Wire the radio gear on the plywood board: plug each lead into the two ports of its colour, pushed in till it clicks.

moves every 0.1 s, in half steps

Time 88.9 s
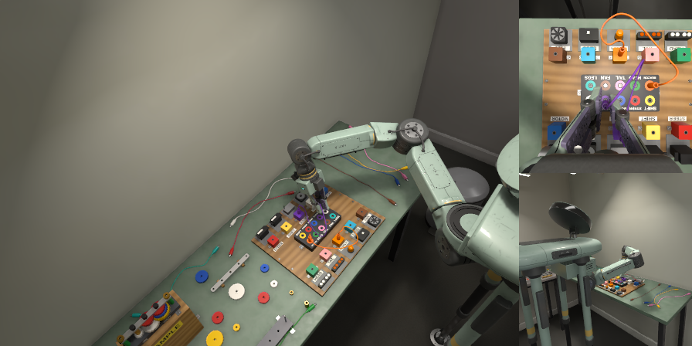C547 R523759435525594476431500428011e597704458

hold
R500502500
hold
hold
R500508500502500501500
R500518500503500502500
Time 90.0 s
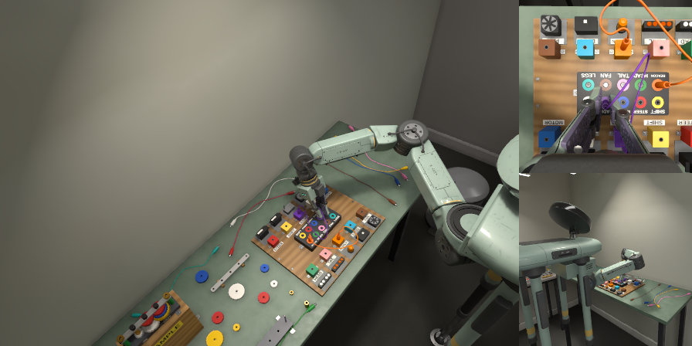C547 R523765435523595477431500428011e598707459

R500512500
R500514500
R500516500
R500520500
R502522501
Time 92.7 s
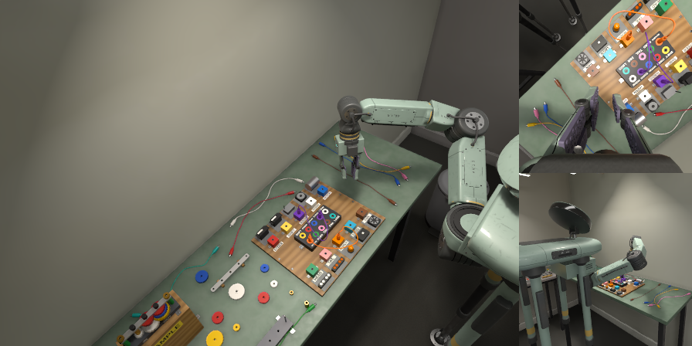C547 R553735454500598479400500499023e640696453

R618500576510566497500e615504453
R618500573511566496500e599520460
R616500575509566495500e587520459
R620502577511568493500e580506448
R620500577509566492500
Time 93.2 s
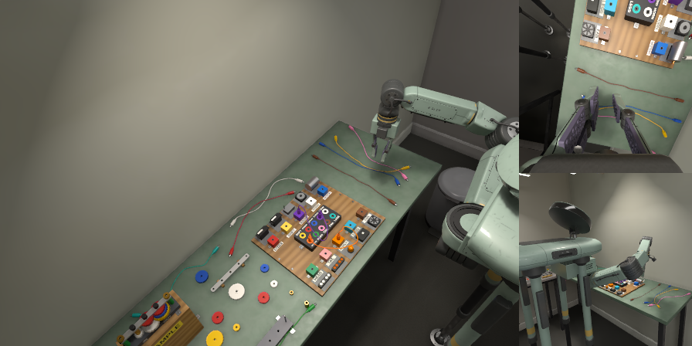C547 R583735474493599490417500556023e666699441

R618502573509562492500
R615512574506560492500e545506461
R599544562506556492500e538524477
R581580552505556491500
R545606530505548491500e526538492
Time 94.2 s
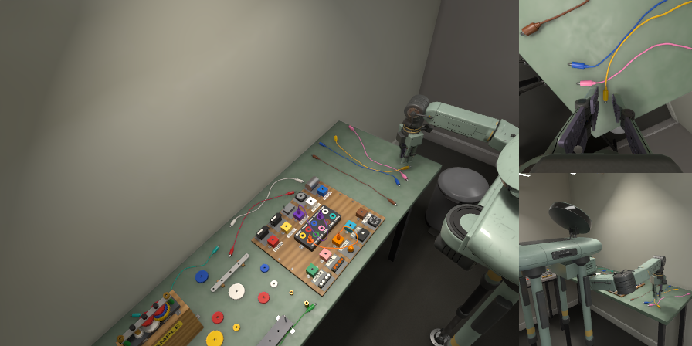C547 R613765492500600500477500597023e681711433

hold
hold
R508532503500500500495
R515566507
R514574505500502500500
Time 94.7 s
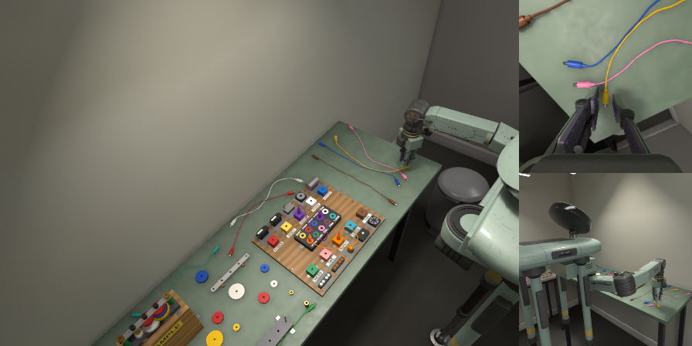C547 R614771493500600500477500597020e682714433

R506558502
R501532498
hold
hold
R500502500500500500491
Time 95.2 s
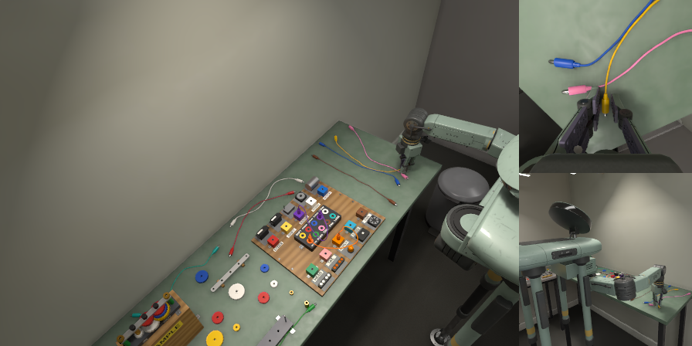C547 R615779493500600500477500597018e683717433

hold
hold
hold
hold
hold
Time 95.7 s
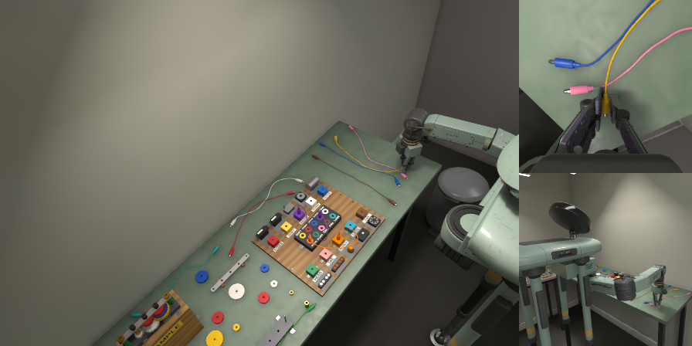C547 R615779493500600500477500597012e683717433

R499464502500492500500
R499424502500482500500
R500388500500466500500
R498372499498452499500
R492364501498442499500e477456507
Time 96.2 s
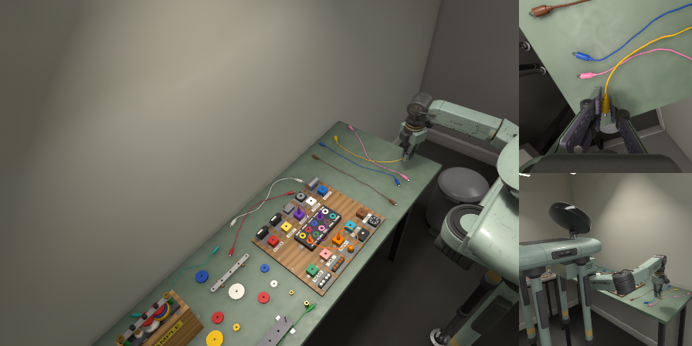C547 R615759493500600500456500590012e681709432

R478366498500434500500
R445386496502424501500
R412416493502416501500
R386448490502408501500
R377470489503404502500
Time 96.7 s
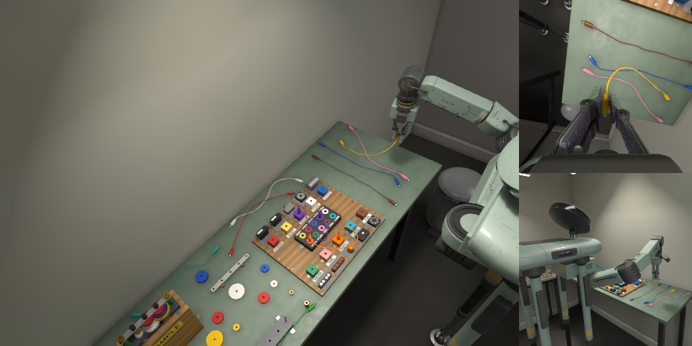C547 R599733492499600501409499542012e668701440

R376482487503404502500
R377484489504406501500
R376484487506406502500
R374484486505406504500
R375482489505406504500
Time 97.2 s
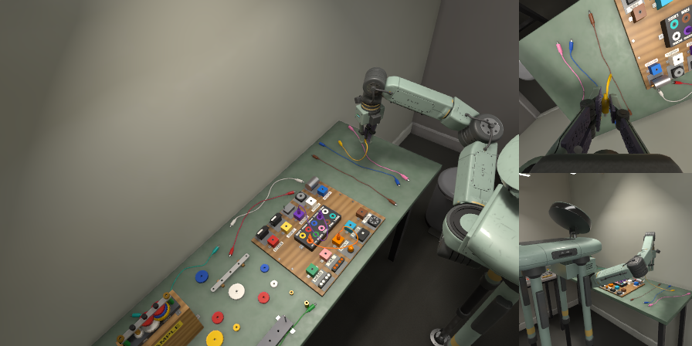C547 R567728488496600502408497460012e646702453

R372482489506406505500
R369482487509404505500
R366482487509404505500
R366482487509408502500
R361480486510408500500
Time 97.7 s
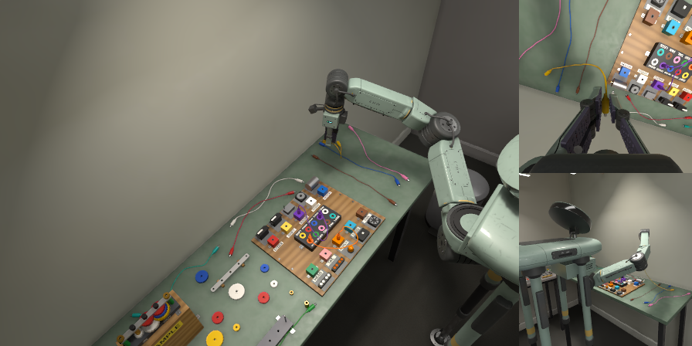C547 R533723485492600502469500405012e616701459

R361480486512412494500
R364482486516416489500
R365484482519418485500
R371488474522418484500
R399498447523416480500
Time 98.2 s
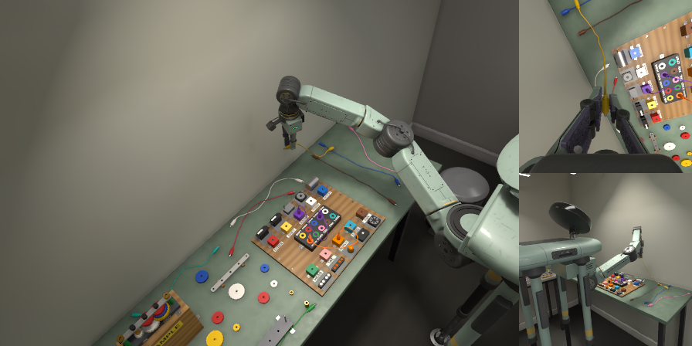C547 R498719480498599511544510411012e577696448

R442514422523416477500
R481524407524412476500
R505532402524410476500
R519534403523412480500e542504525
R522536403522412484500e542506525
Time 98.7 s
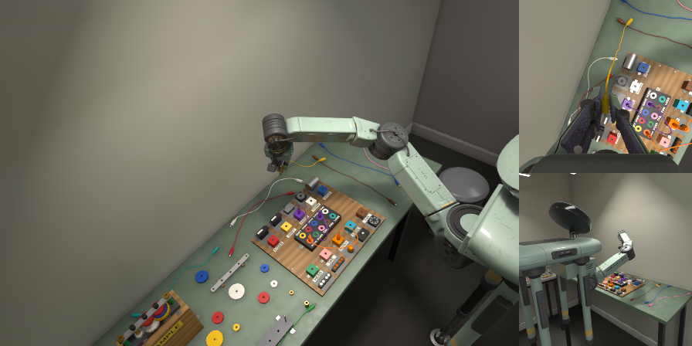C547 R492725457502594533595508471012e577696447

R523538402523412487500e542506525
R522542400522410492500e540508523
R519564403521412496500e541524529
R516590417520418500500
R509608446516432505500
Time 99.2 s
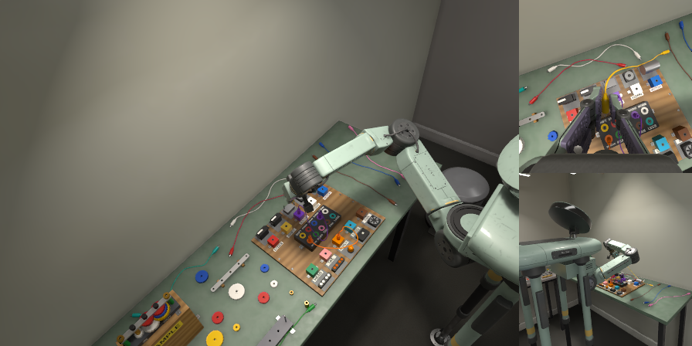C547 R497740432476586545588500547012e587700454

R504614472511446506500
R502598491505464506500
R501574498502476504500
R500540500
hold
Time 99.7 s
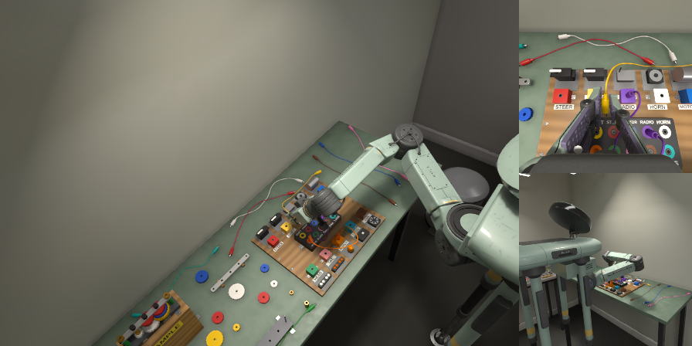C547 R498761429459582540569499572012e594711460

hold
hold
R500518500498498499500e499520504
R499536502497498498500e498528506
R499544502495500496500
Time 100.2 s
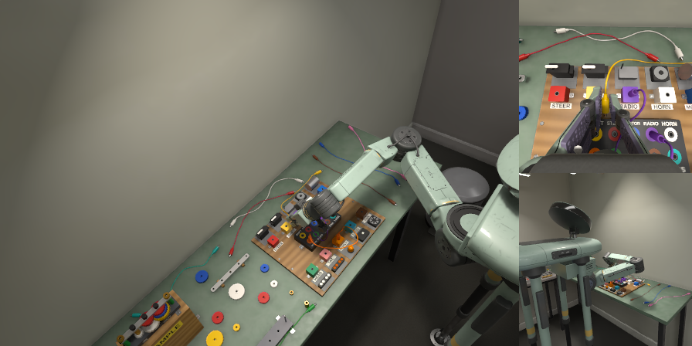C547 R498766429460583538569500573012e594714460

R500536500495500496500
R504518495
R508502493498500499500
R511492493497500498500
R509488492495500496500
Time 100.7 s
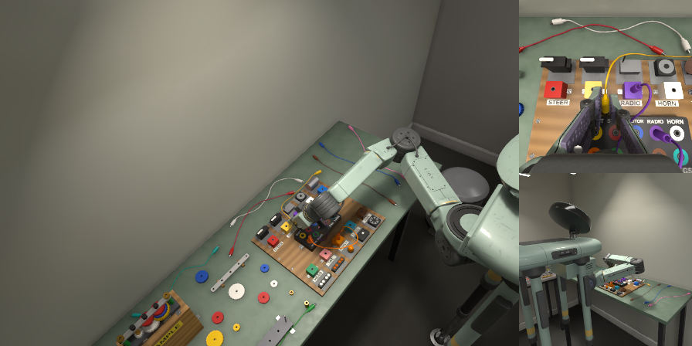C547 R499769428461585536569501573012e594716461

R509490492493500492500
R510490490491500488500
R509494492488500486500
R508496493485500486500
R506498495487500487500
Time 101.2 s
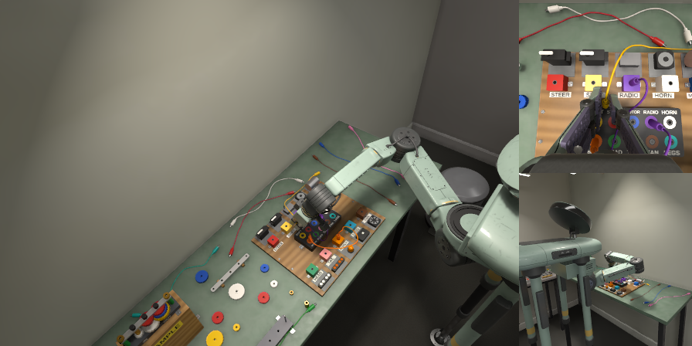C547 R501767426470591528569501572012e594715460

R504498495489500489500
R502500497
hold
R500496500
R499490502498500499494
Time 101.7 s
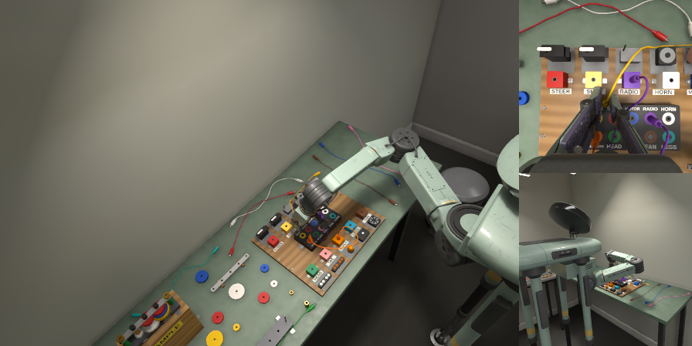C547 R501766426473593524569501573012e593715460

R502472491498500499494
R504460478500500500494
R511468463
R513486457
R509498469500500497500
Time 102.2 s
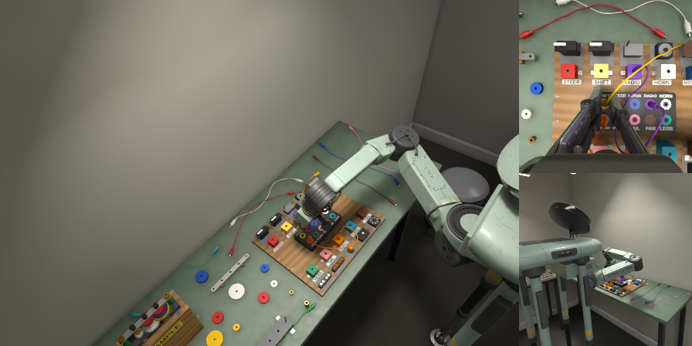C547 R503760418474593524569501573011e591711459

hold
R500502500
hold
hold
hold
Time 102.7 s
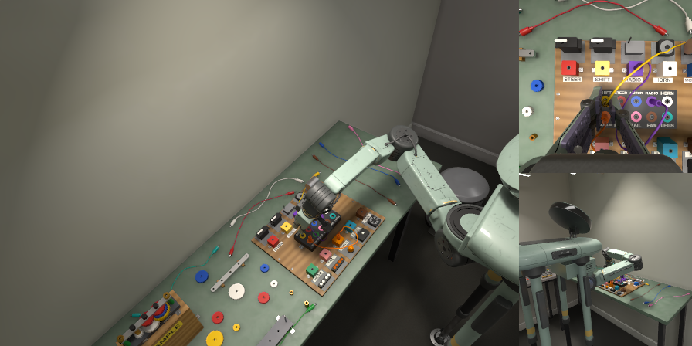C547 R503760418475594524569500572011e590711458

hold
R502498497510500510500
R504500495518502519500
R505508494515500517500
R502516497
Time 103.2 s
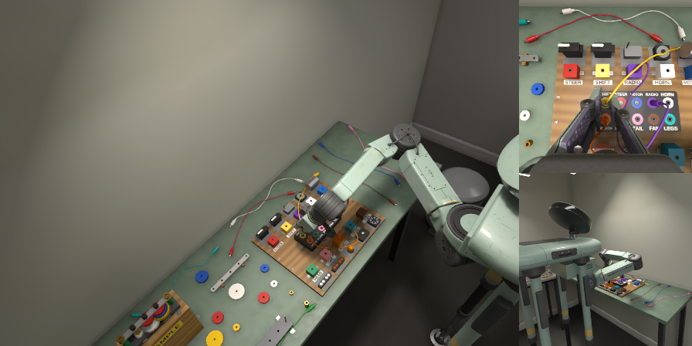C547 R504761417466588532569500572011e591709458

R500520500
R500520500500500500500
R500518500
R500514500
R500510500
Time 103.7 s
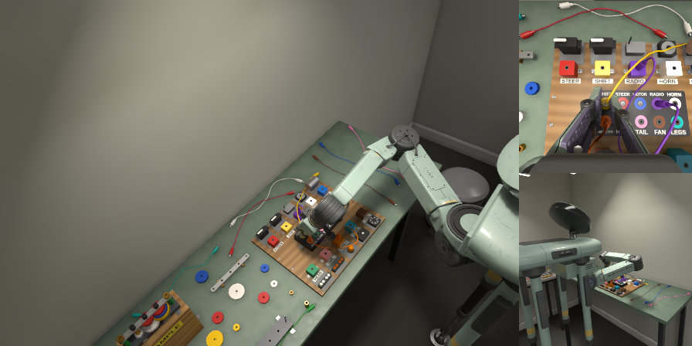C547 R504765417466588532569500572011e591711459

R500510500
R500514500
R499518502
R497520500
R496522502e498514503
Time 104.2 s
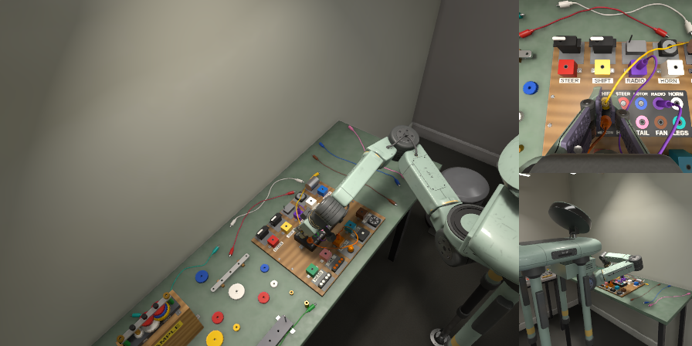C547 R504766417466588533569500572011e591712459

R496524502e498516503
R498526503e498518503
R499524502
hold
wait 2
R499512502
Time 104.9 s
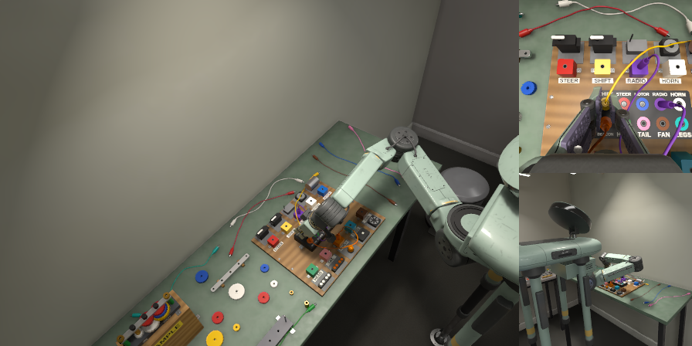C547 R504767417465588533569500572011e591713459

R500504500498500499510
R500502500498500499506
hold
hold
R500494500500502500500
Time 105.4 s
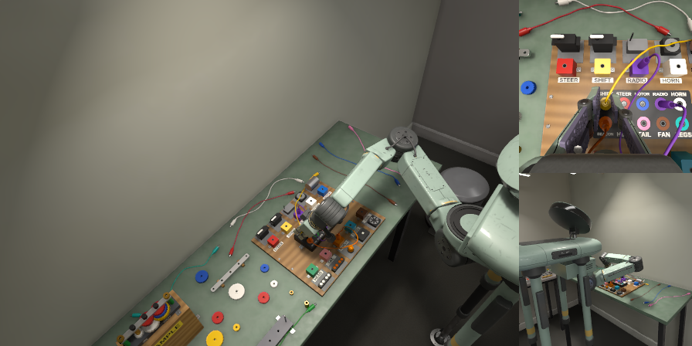C547 R504768417466588532569500572018e591713459

R500462500498506499500
R500428500498516499506
R502408501497546498500
R503404502494576495500
R504408508491594495500
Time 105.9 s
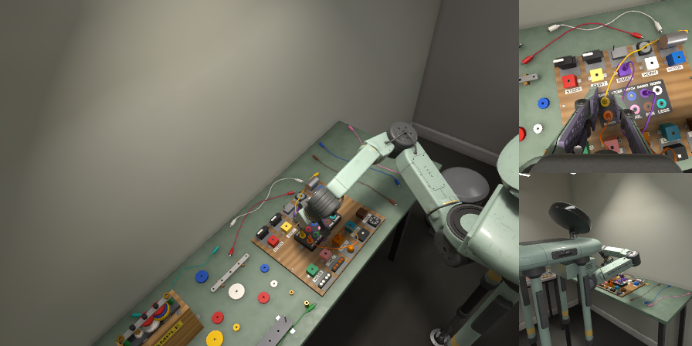C547 R504751417478590538588501548024e585702454

R507418518491596495500
R512438537491596498500
R516454555490596500500
R517474566492596501500
R516488571492596501500
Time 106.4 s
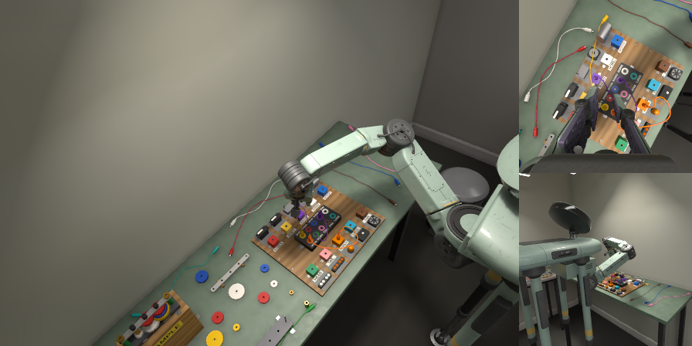C547 R507735427512593533594500466024e580693447

R516496571492596504500
R516500571494596508500
R516502568497594508500
R514502564497592508500
R514502564498594509500
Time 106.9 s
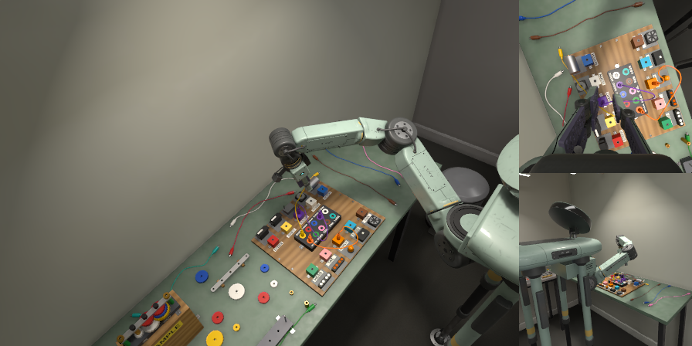C547 R511735445526596510536500407024e583694449

R513500565500596510500
R513500565500594510500
R511500564501594508500
R513502565504594508500
R511502567507594508500
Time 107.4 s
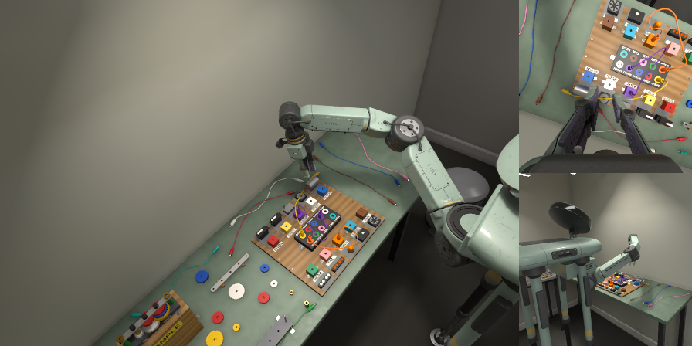C547 R514735462518598490453499412024e590694452

R512500570507596508500
R512500570508594506500
R513502571509594505500
R513508571510594503500
R513520568510596503500
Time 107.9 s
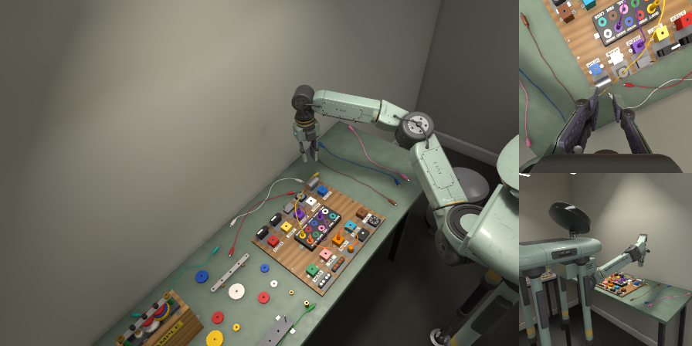C547 R517736480503599488403500477024e598693453

R512536563510594500500e522520514
R509556550510596497500e522528517
R504574534510594497500e522534520
R502586517509594495500e522534517
R501590506506588495500
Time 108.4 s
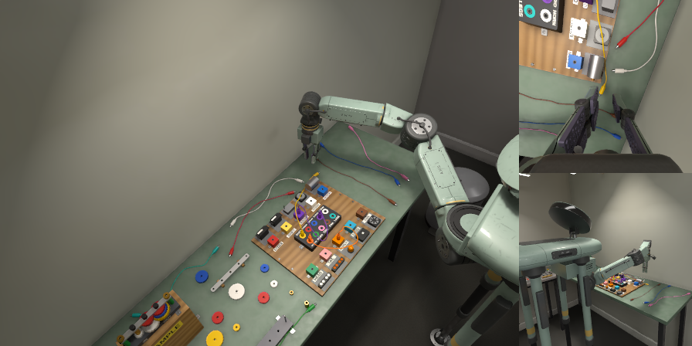C547 R519751491498600497419500558024e603700458

R500582500505560496500
R500566500504532498500
R501540498
R500514500
hold
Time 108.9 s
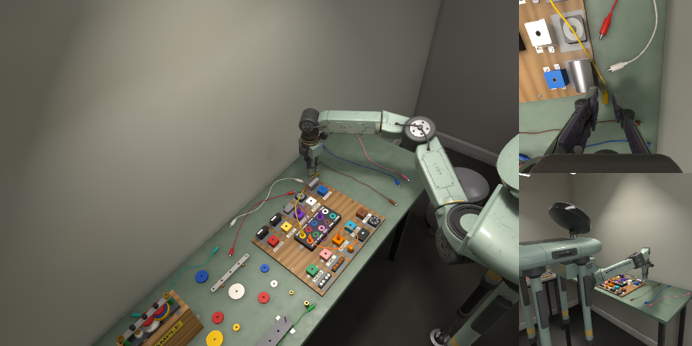C547 R519765491500600500439500579024e604704459

hold
hold
hold
R519510515500502500495
R538526527500504500500
R539546528500506500500
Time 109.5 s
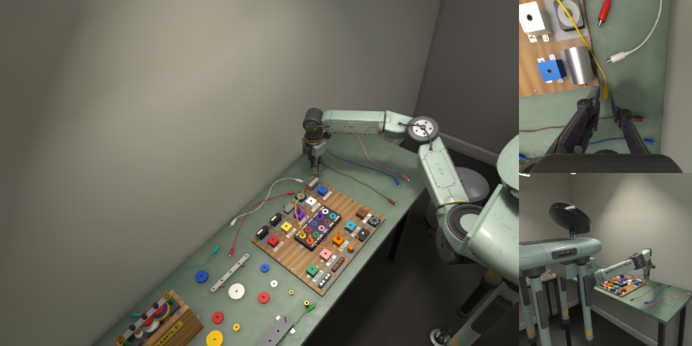C547 R524769495500600500440500580019e607704460

R525558517
R512556507
R505542504
R500524500
hold
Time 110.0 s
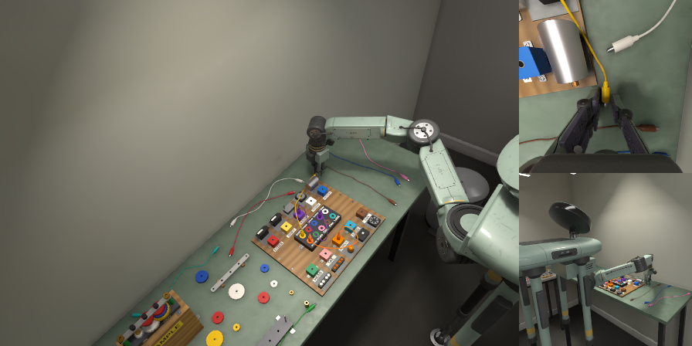C547 R526779497500600500441500581019e610710462

hold
R500498500500500500491
hold
hold
hold
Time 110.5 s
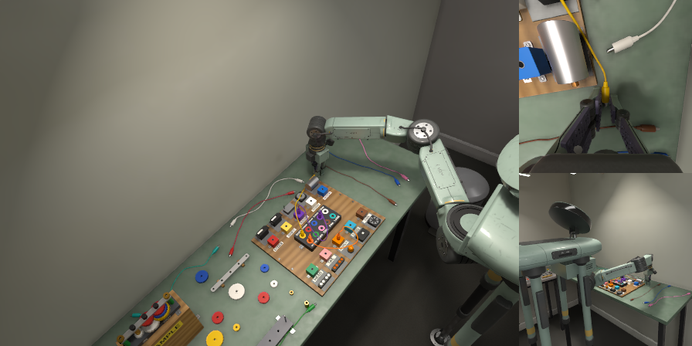C547 R526779497500600500441500581012e610710462

R501494498
R508470496
R522448492
R547454481
R572482469e577480492
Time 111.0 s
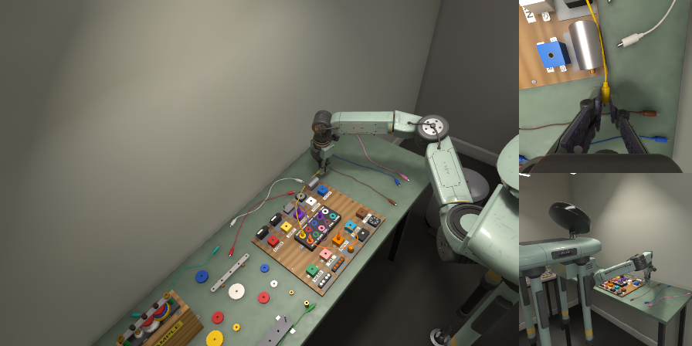C547 R533771494500600501441499581012e615705460

R584506464e594508497
R577520466e585522498
R549536480e553526500
R519544492498500499507
R502532497
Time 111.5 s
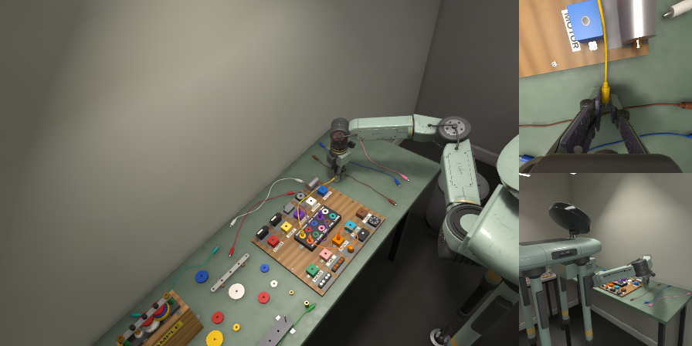C547 R546778488500600500441500581014e632708460

R500514500
hold
R500496500500500500505
R500476500
R498452499
